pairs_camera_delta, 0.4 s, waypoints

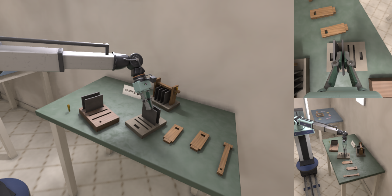R 12 42 780, 32 94 7, -72 29 -62, 5. Base. Camera 1370, 9 -86 -50

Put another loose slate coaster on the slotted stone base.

position x=+0 y=+1 z=+1 rotation rx=+0.0 ry=-0.4 rz=-0.3 grip=+15
